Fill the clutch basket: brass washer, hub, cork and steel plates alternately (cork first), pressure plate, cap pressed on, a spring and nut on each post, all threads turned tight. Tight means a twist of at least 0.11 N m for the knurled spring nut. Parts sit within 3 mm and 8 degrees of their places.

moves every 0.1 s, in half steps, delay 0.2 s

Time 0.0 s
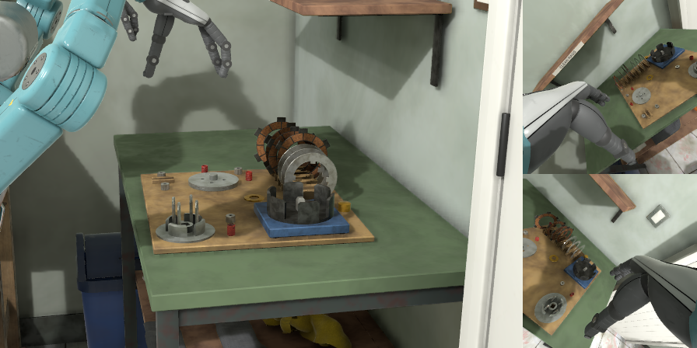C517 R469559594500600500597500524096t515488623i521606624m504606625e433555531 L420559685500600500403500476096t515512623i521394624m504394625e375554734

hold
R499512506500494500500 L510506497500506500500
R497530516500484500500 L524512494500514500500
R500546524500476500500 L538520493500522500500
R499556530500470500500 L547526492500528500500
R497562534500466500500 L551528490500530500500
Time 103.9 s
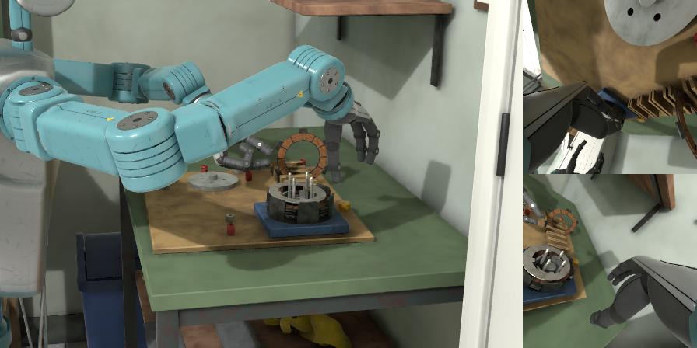C517 R537598592511599513560483578070t515504624i521589625m504589625e461575529 L501611649597522486525428565000t515465624i516442625m506456574e426592729

L500492522477476518500
L500492522477476518500
L502490522476476520500
L502492522476476520500
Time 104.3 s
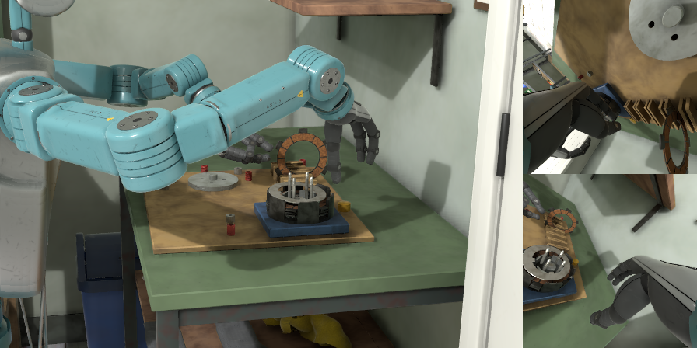C517 R537598592511599513560483578070t515504624i521589625m504589625e461575529 L501610654595532497522443579000t515465624i516442625m506456574e425594730

L502492524475478518500
L504492524475478518500
L504492524478476520500
L502492524478476520500
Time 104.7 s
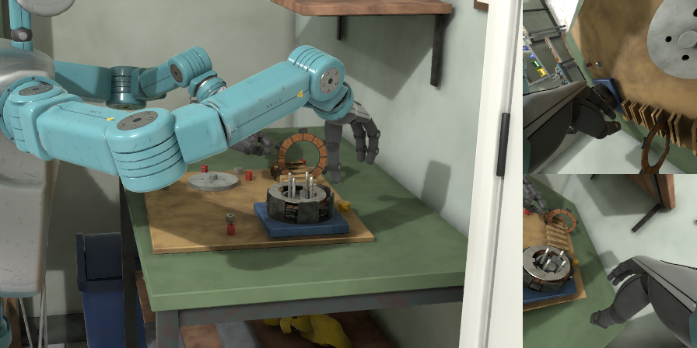C517 R537598592511599513560483578070t515504624i521589625m504589625e461575529 L501609659589546506514461591000t515465624i516442625m506456574e424595732

L502492524475476518500
L504492524475476518500
L504492524475476518500
L504492524477476518500
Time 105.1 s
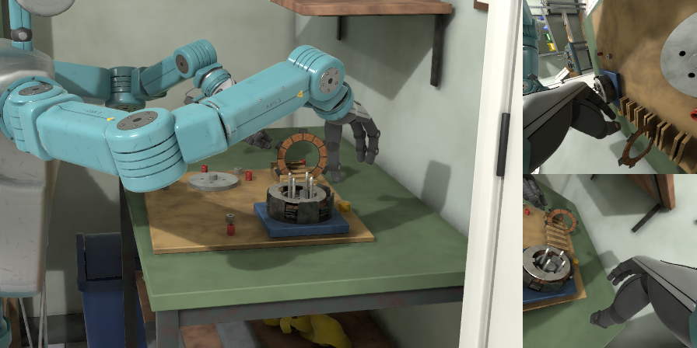C517 R537598592511599513560483578070t515504624i521589625m504589625e461575529 L502607665578561512500482598000t515465624i516442625m506456574e423596732

L504494524477478518500
L503494518483484513500
L503496510489490509500
L500498504
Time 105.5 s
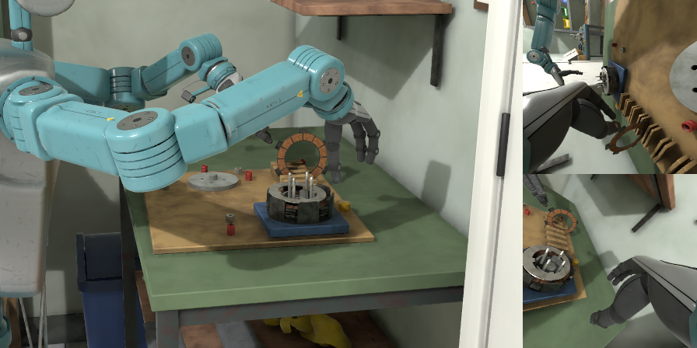C517 R537598592511599513560483578070t515504624i521589625m504589625e461575529 L502606670568572513486496599000t515465624i516442625m506456574e422597733

hold
hold
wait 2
L498498474492500501500
L495498444484500503500
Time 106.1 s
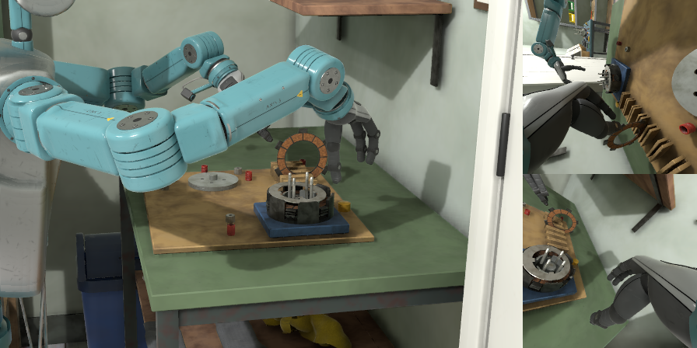C517 R537598592511599513560483578070t515504624i521589625m504589625e461575529 L502606671564576512482500598000t515465624i516442625m506456574e422597734

L499504418476500506500
L504510403472500506500
L505516397470500506500
L507518397470500504500e516522447
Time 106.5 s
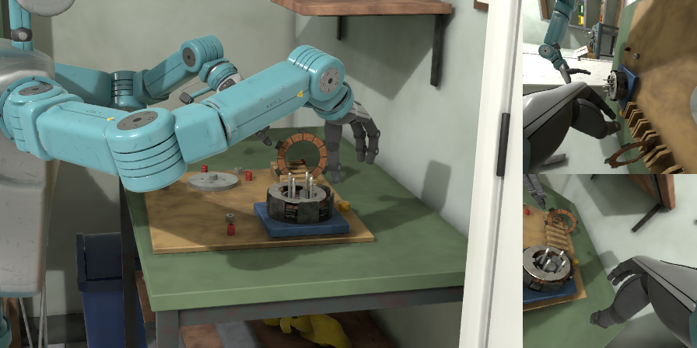C517 R537598592511599513560483578070t515504624i521589625m504589625e461575529 L502606660562578504482510598000t515465624i516442625m506456574e424599728

L508522407472500504500e513506461
L510522425478500504500e512494473
L508522455486500501500e507494485
L508524479e501496494
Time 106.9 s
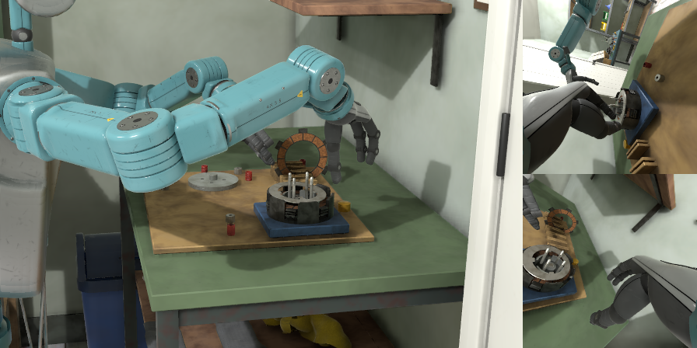C517 R537598592511599513560483578070t515504624i521589625m504589625e461575529 L503609640559580488481528594000t515465624i516442625m506456574e428603717

L507522491e502496498
L507518493500500500500e504494498
L508512495e504490498
L507504493e506486498
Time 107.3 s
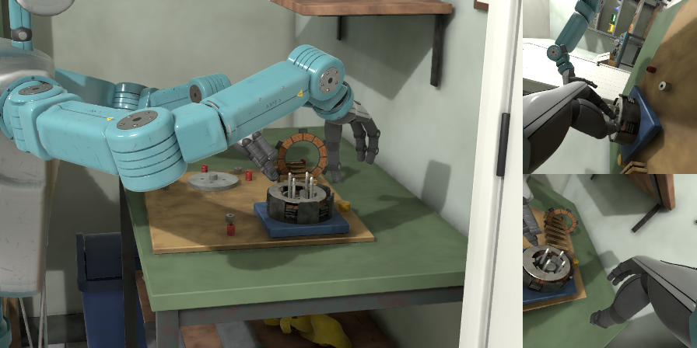C517 R537598592511599513560483578070t515504624i521589625m504589625e461575529 L505615631558579482480535591000t515465624i516442625m506456574e429602715

L505502494e506486498
L506506498e504488500
L504502498e504486500
L504502498e502488500
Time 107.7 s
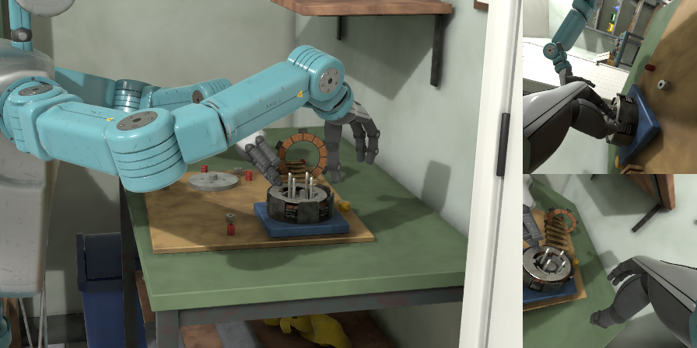C517 R537598592511599513560483578070t515504624i521589625m504589625e461575529 L506617630558580482480535591000t515465624i516442625m506456574e430600714

Le502494500
L500500502
L496494504
L493488507e499482514
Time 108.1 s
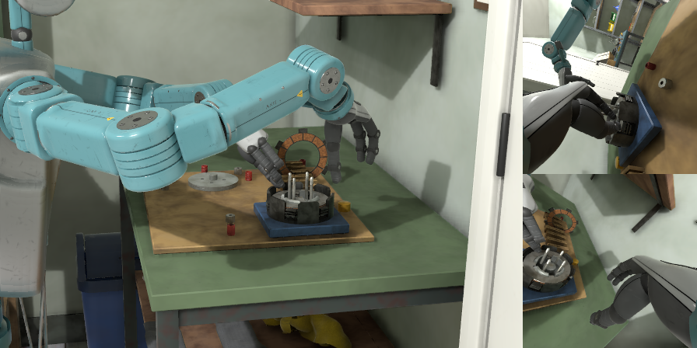C517 R537598592511599513560483578070t515504624i521589625m504589625e461575529 L507617629558579482480535591000t515465624i516442625m506456574e430597714

L489482509e500474520
L489478511e500474520
L489480511e498476520
L489480511e498476518
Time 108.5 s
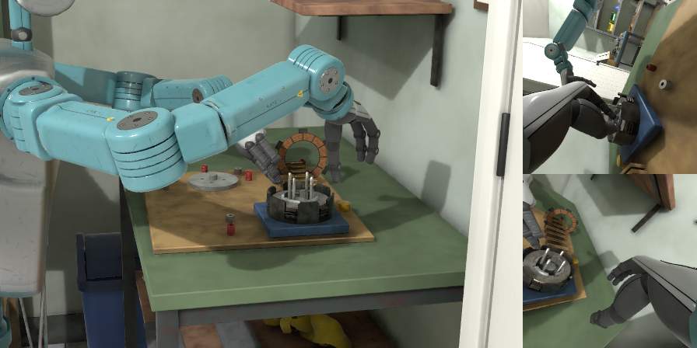C517 R537598592511599513560483578070t515504624i521589625m504589625e461575529 L506616630558579482480535591000t515465624i516442625m506456574e430594717

L493486507
hold
hold
hold
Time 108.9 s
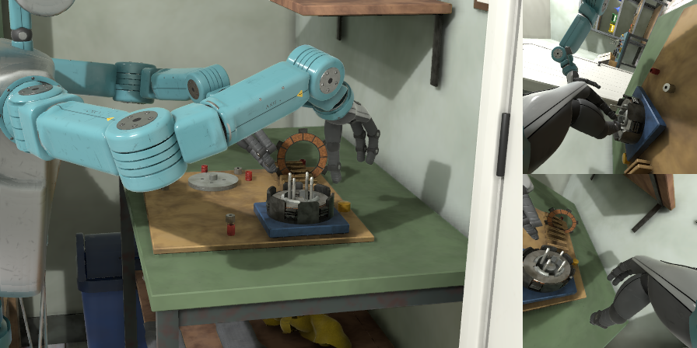C517 R537598592511599513560483578070t515504624i521589625m504589625e461575529 L504611633558579482480535591000t515465624i516442625m506456574e430590721

hold
L494494521506500499500t500502500i500498500
L488488545514500497500
L488486567520500496500
L491488581524500496500
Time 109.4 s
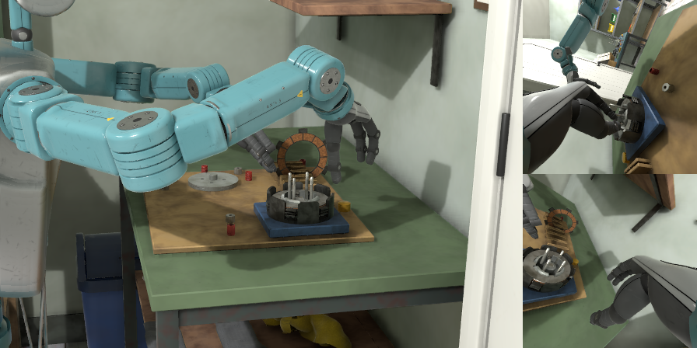C517 R537598592511599513560483578070t515504624i521589625m504589625e461575529 L503611634558580483480534592001t515465624i516442625m506456574e430589722

L495488589526500496500
L500490590528502496500
L502492590528502494500e477466540
L503494584526500496500
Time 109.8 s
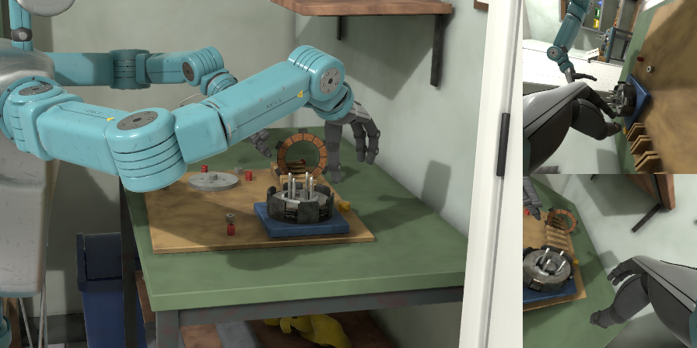C517 R537598592511599513560483578070t515504624i521589625m504589625e461575529 L501608651561579497481519596003t515467624i516441625m506456574e425584732

L503494562518500497500
L503496538510500499500
L501498516506500499500
L500500504
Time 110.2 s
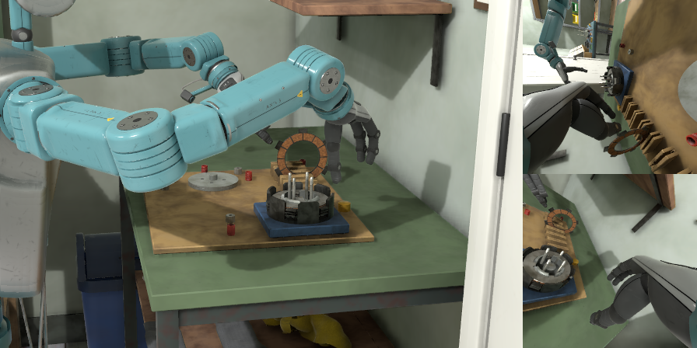C517 R537598592511599513560483578070t515504624i521589625m504589625e461575529 L502606669564576510482502598003t515467624i516441625m506456574e421578740

hold
hold
hold
L514510503
L525520506498498500500
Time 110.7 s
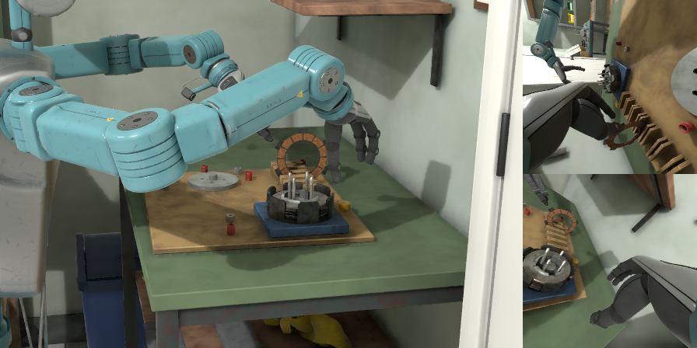C517 R537598592511599513560483578070t515504624i521589625m504589625e461575529 L502606671564576512482500598003t515467624i516441625m506456574e420578740

L526524504
L522520504
L516514503
L510510501
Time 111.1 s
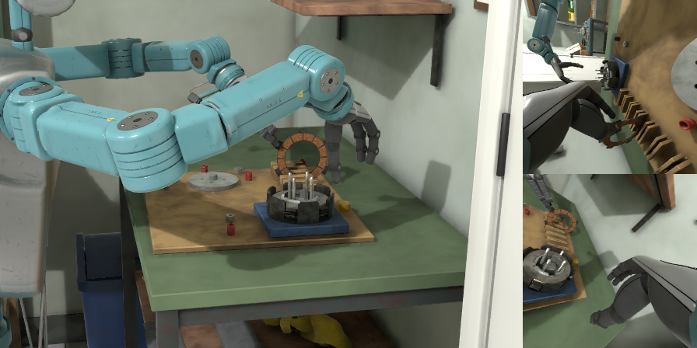C517 R537598592511599513560483578070t515504624i521589625m504589625e461575529 L506609672564576512481500598003t515467624i516441625m506456574e421580739

L506506501
L502502502
hold
hold
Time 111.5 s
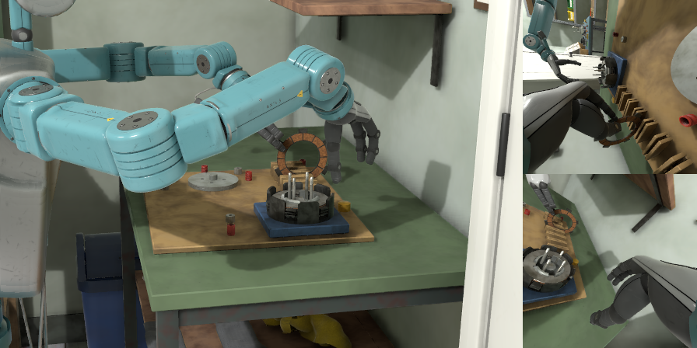C517 R537598592511599513560483578070t515504624i521589625m504589625e461575529 L509611672564576512481500598003t515467624i516441625m506456574e422581737

Lt500497500i500501500
Lt500495500i500503500
Lt500495500i500504500
Lt500495500i500504500
Lt500496500i500504500
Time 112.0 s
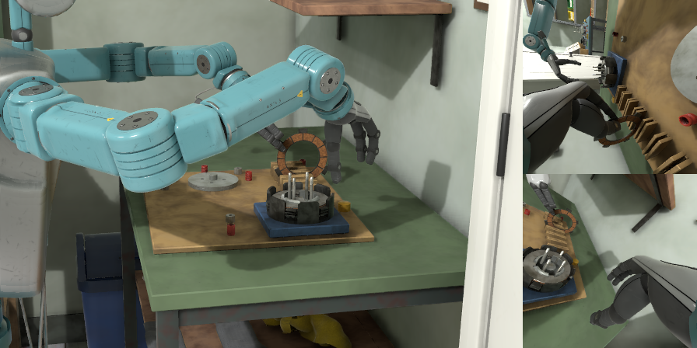C517 R537598592511599513560483578070t515504624i521589625m504589625e461575529 L509612673564576512481500598000t515463624i516442625m506456574e422581737

Lt500496500i500504500
Lt500498499i500502499
Lt501494498i501506498m500500498
Lt501490496i502509496m500500497
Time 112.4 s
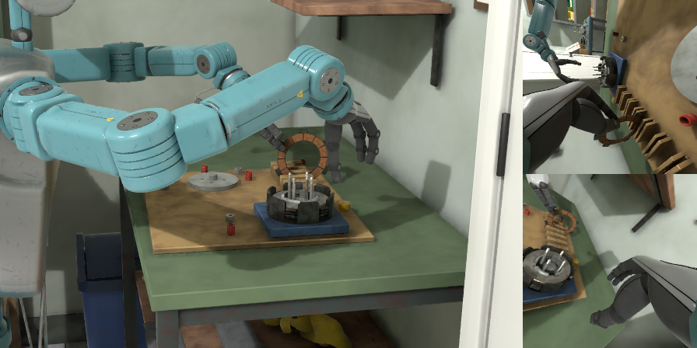C517 R537598592511599513560483578070t515504624i521589625m504589625e461575529 L509611673564576512481501598000t515460625i516445626m506456574e422581737

Lt501490496i502510496m500500497
Lt501489496i502511496m500500497
Lm500500497
L500498500m500500497
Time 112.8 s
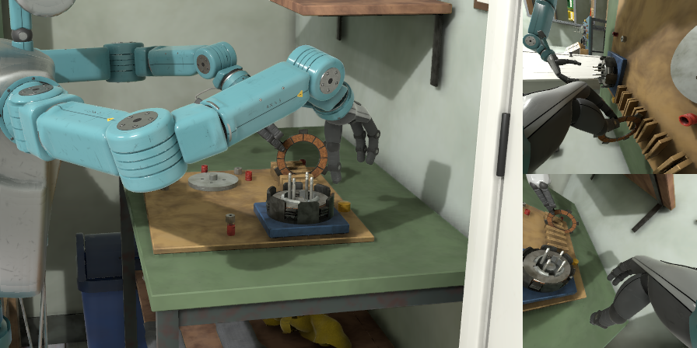C517 R537598592511599513560483578070t515504624i521589625m504589625e461575529 L509612673564576512481500598000t515459624i517446625m506456571e422581737

L500492500i501510496m500500497
L500484500
L500472498m500500497
L500462498
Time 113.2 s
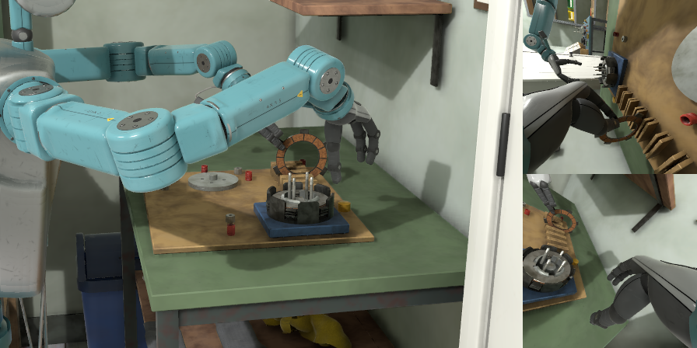C517 R537598592511599513560483578070t515504624i521589625m504589625e461575529 L509610673564576512481500598000t515459624i516446625m506456568e422581737

L498458498502502498500m500500497
L496464496506506496500
L491476491511512491500
L489486485517516487500m500499498
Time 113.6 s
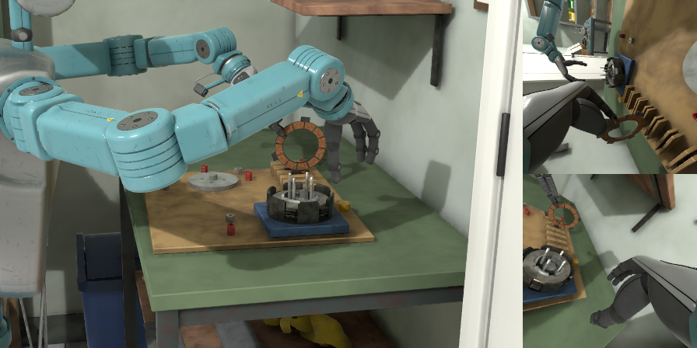C517 R537598592511599513560483578070t515504624i521589625m504589625e461575529 L509603672565575512482500598000t515459624i516446625m507456565e423578737

L490496481521520484500e500484498
L492500477523522484500
L492502475525522484500
L494506474525522482500
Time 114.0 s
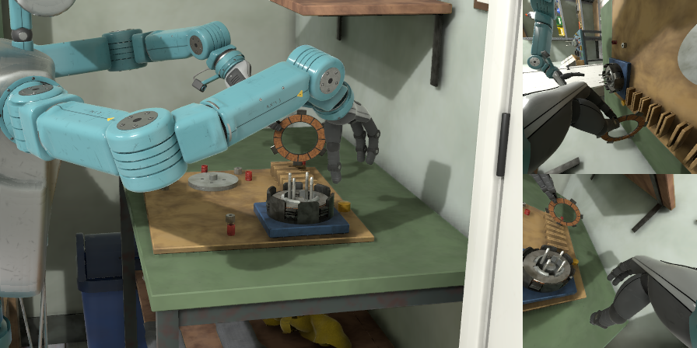C517 R537598592511599513560483578070t515504624i521589625m504589625e461575529 L507600669572568512493490599000t515459624i516446625m507455563e423574736

L496506474525522482500
L496504476523524482500
L496504476523524482500
L498506476525522482500
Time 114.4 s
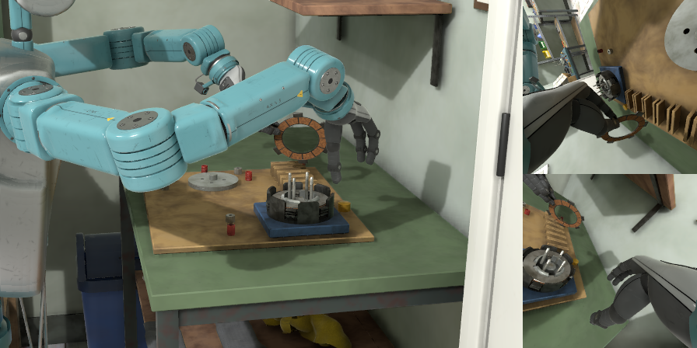C517 R537598592511599513560483578070t515504624i521589625m504589625e461575529 L506600663584554510508470595000t515459624i516446625m507455563e424573734

L498506474525522484500
L498506476523522484500
L500506476523522482500
L500506476525524482500
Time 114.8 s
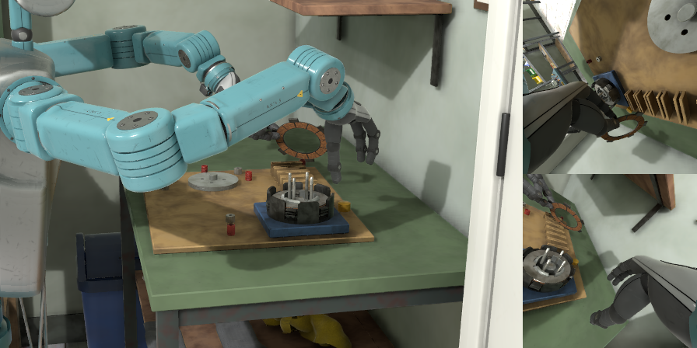C517 R537598592511599513560483578070t515504624i521589625m504589625e461575529 L506601658591541504519452585000t515459624i516446625m507455563e425572732

L500506476525524482500
L500504478523522482500
L500506478523522482500
L500506478523522484500
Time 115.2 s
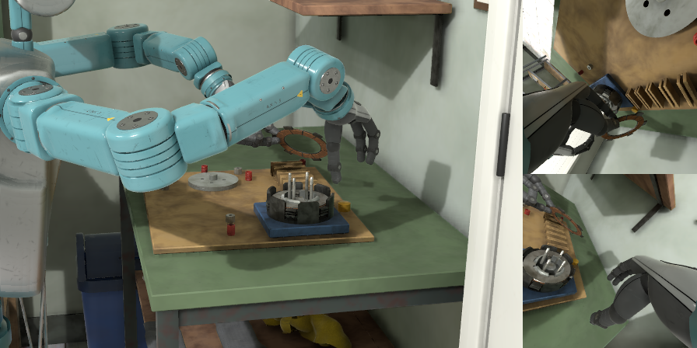C517 R537598592511599513560483578070t515504624i521589625m504589625e461575529 L506602652596529493525434571000t515459624i516446625m507455563e427571729

L500506478525522484500
L502504478525522482500e505486486
L502504478523522482500e506484481
L502506476523522482500t503489497
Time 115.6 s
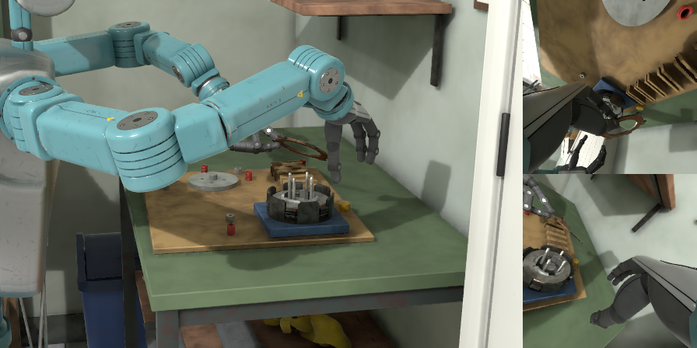C517 R537598592511599513560483578070t515504624i521589625m504589625e461575529 L506603647596518481526420554000t515459624i516446625m507455563e428570726

L502506478525522482500
L502504478525524484500
L504504478523524484500
L504506478523522482500
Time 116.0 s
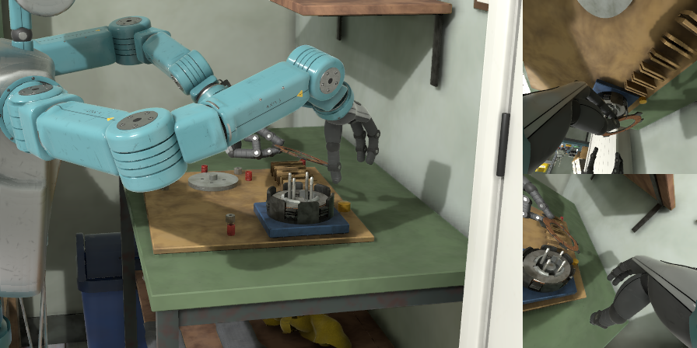C517 R537598592511599513560483578070t515504624i521589625m504589625e461575529 L506604641594510468522409534000t515460625i516446625m507455563e429567723

L504506478523522482500
L504504478525522482500e507516487
L502504480525522482500e509534491
L502506480523522484500e507538493
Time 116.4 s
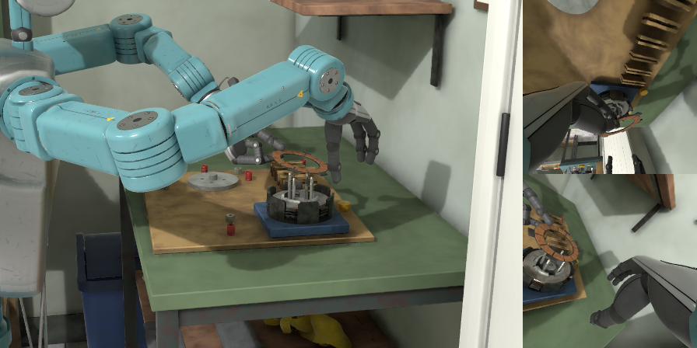C517 R537598592511599513560483578070t515504624i521589625m504589625e461575529 L507605636588505453513402515000t515460625i516446625m507455563e430565719

L503504484517516489500e505528494
L503500490509510491500e503516494
Le502508498
hold
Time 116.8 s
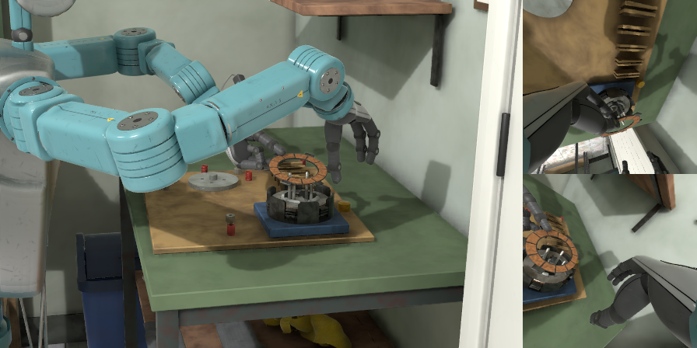C517 R537598592511599513560483578070t515504624i521589625m504589625e461575529 L507606631581504442504400499000t515460625i516446625m507455563e432572717

L500502500500500500500
L500500500
hold
hold
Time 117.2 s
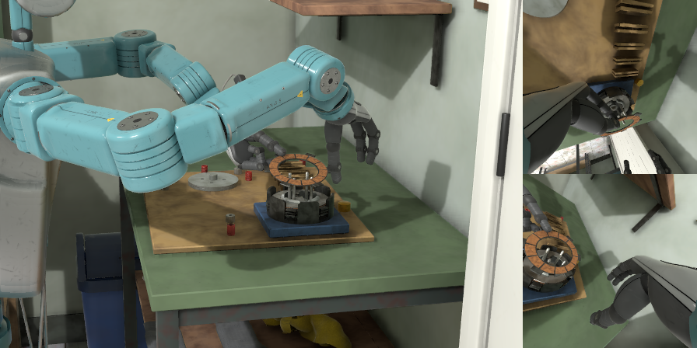C517 R537598592511599513560483578070t515504624i521589625m504589625e461575529 L508606631581503441502400498000t515460625i516446625m507455563e432573717

hold
L500502500490500497500
L500504500480500496500
L500506500473498494500
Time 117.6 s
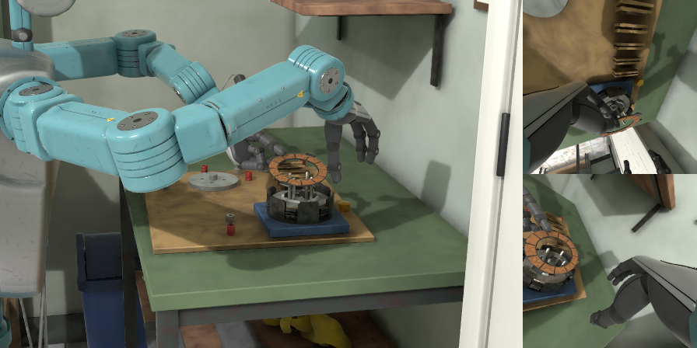C517 R537598592511599513560483578070t515504624i521589625m504589625e461575529 L508606631581503441502400498000t515460625i516446625m507455563e432573717

L500506500473496492500
L498512496484488497500
L498518496496482504500
L496530494501484506500
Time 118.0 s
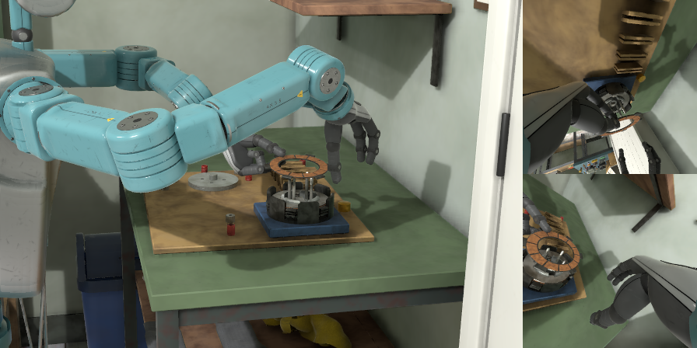C517 R537598592511599513560483578070t515504624i521589625m504589625e461575529 L508606631582489444498401517000t515460625i516446625m507455563e431582720

L498538498502492504500
L500536500509498507500
L502528500513500511500
L500516500511500509500
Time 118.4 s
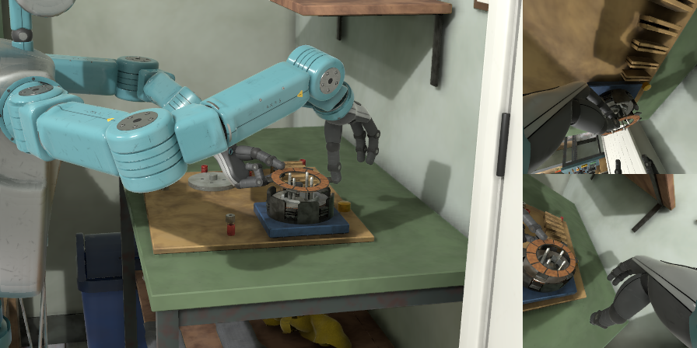C517 R537598592511599513560483578070t515504624i521589625m504589625e461575529 L507613631587493451500401515000t515460625i516446625m507455563e431587718

L500508500506500505500t503488495i502509497
hold
L500500500502500502500
hold
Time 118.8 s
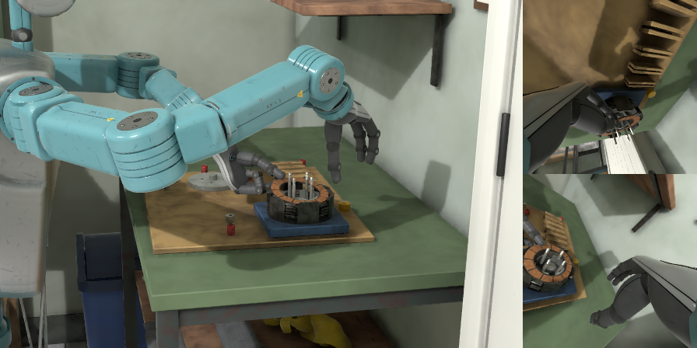C517 R537598592511599513560483578070t515504624i521589625m504589625e461575529 L507617631587501451506401509000t515460625i516446625m507455563e432585715

hold
hold
Rt500498500i499503500m500495499
Rt500493501i497508501m500478491
Rt500488500i495512500m501459469
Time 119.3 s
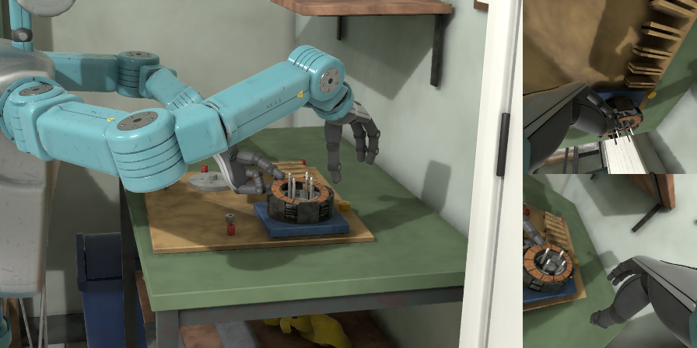C517 R537598592511599513560483578070t515504624i521589625m504589625e461575529 L507617631587502451506401508000t516459624i517446625m507455562e433584715

Rt500487498i495512498m502463455
Rt501491498m502479461
hold
hold
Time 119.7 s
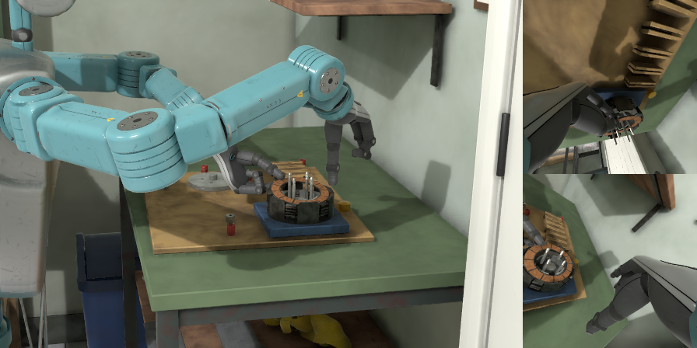C517 R537598592511599513560483578068t515493624i517602625m505549596e461575529 L507617631587502451506401508000t516459624i517446625m507455562e433584715

Rm500500498
hold
R498500502t500502501i500498501 Lt502492497i500507497
R486502519500502502500t500508501i500492500 Lt501497499i500503499
R469504541498504502500t500511501i500489500 L500498500t500501500i500499500
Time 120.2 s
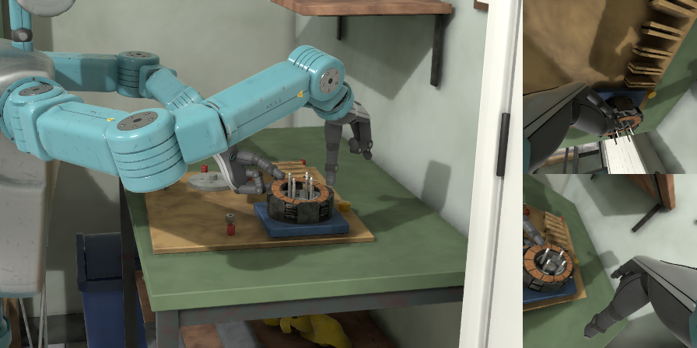C517 R537598592511599513560483578070t516488623i515602625m506544574e461575529 L507617631587502451506401508000t516459624i517446625m507455562e433584715

R455506562496504502500t500513501i500490500e502492500 L498496502t500501500i500498500
R446510575496506502500i500489500 L496496504t500501500i500498500
R443514581498506504500i500488500 L493498509t500502500i500498500
R443518581498506504500t500503498i500489500 L491502513
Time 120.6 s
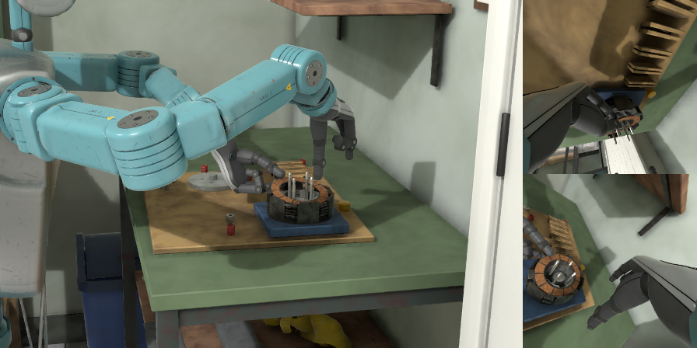C517 R531599600510599511562485577054t516498626i515591625m506544574e461574529 L507616631587502451506401508000t515461624i517444625m507455562e432584715

R443518583496506504500t500508499i500489500 L487502515
R443518581496506504500t500510500i500488500 L485502515
R443518581498506504500t500511500i500494500e533488537 L485498515
R445518581498506504500t500511500i500495500e538484549 L487498513
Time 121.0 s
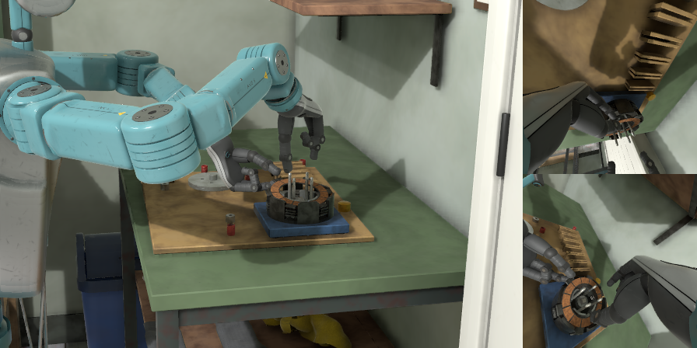C517 R517603620507599508567489574036t516508624i516575626m506544574e465573533 L505616634587502451506401508000t515463624i517442625m507455562e432584718

R445518581496506504500t499510500e541482555 L491494515506504498500m500500502
R443520581496506504500t499510500 L493492515512510495500t500501500i499500500m500501507
R442520579498506502500t500502500i500494499m500500499 L494488521517518493500m500501505
R444522579498506502500t500501500i499499500m500500499 L494486527523522490500i499499500m500501507
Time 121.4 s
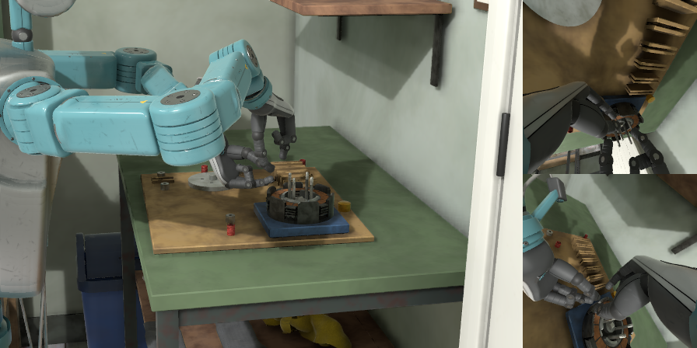C517 R505607637505600506570492571020t515521625i516568626m506544574e474570543 L502615637586502449505400505000t515463624i517442625m507455564e430583722

R445520581498506504500t501502499i500499499m500500501 L494484527525524488500t500501500m500501505
R441522583497506506500t505509499i501495499m500500499e532486600 L496478524525526488500
R437528586497506506500t511504501i500501500m500500501e527488606 L500472520525526488500m499502506
R437532584498506504500t517504502i500499500e521496605 L503466516525524488500
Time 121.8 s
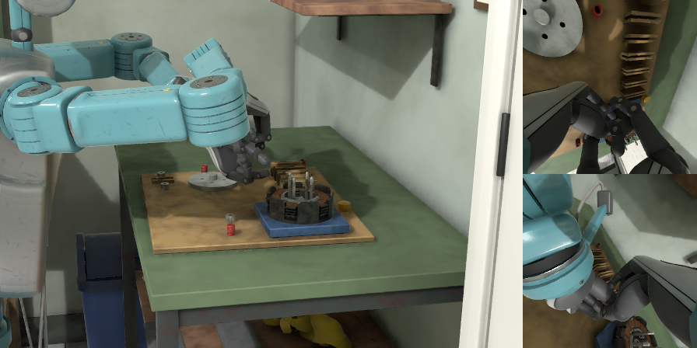C517 R493610654504600503574495568019t502521623i516566625m506543574e482568560 L500614643577506437497401488001t515464624i516442625m507454568e428576728

R447532561t521511502i500496499m500499499 L509460511525524488500m499505509
R519496468498498498500t513519498i501489497m500500498 L507510493495490508500
R503500490498500498500t511517498i501490497m500499498 L503502490497494506500t501503501m501500500
Rt507514497m500500497 Lm501500499
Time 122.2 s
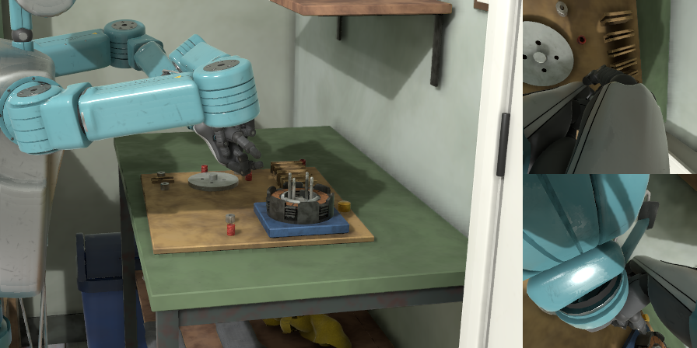C517 R486611666501600502575498566018t505522624i516562624m506548572e486565578 L497612648568505427484404478000t514463624i516441625m506457575e423570735

Rm500500497
Rm500500498 L503496488502502504500t500501500m500500499
R498504498t504491502i498518503m500496503
R498504502t505483502i498528503m500495504 L505496488
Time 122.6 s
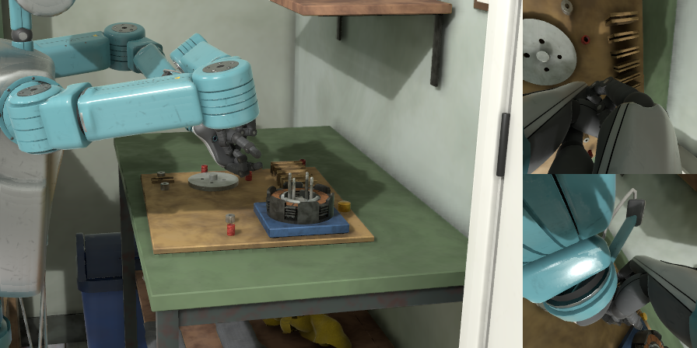C517 R487611665502600501576497565007t512529623i517554622m506549569e486566576 L497613649569506428486403479001t516465625i516441625m507457574e423572735

R498502502t506476501i499528502m501495504
R500504498t506475499i500520500m501496503
R500504496t507477498i500509500m501496503 Lt499500500
R502504496t507483498m500497504
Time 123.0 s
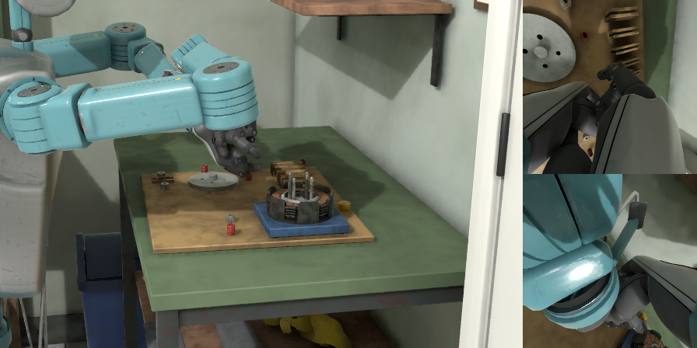C517 R487611665503600502576497565036t513513624i515582625m506544573e486566576 L497613647569506428486403479001t516465625i516441625m507457574e424572734

Rt501498500
R501506494t497508501
Rt496511501
R501506494
